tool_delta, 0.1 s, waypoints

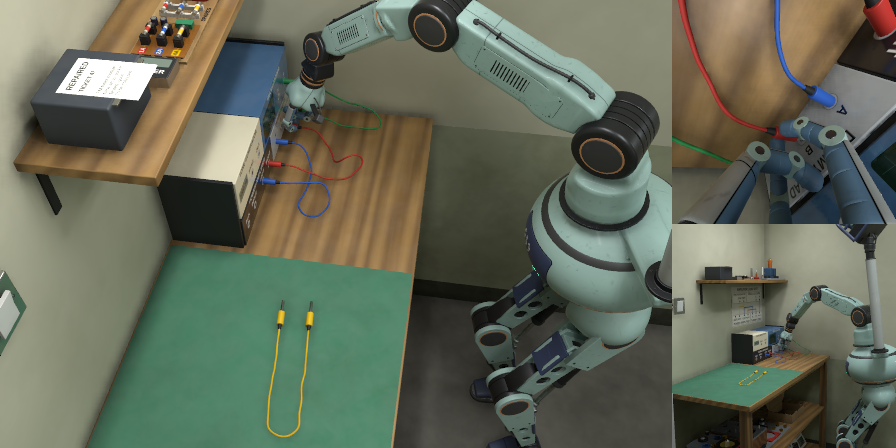R -133 1172 1351, -34 94 6, -92 -35 16, 18, tips 0 29 101, 11 -4 142, -11 -3 142. Base. Camera 1211, -2 75 66, 100 2 0

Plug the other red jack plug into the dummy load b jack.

R500498499500500500485t500500501i481500490m519501491 B500500500
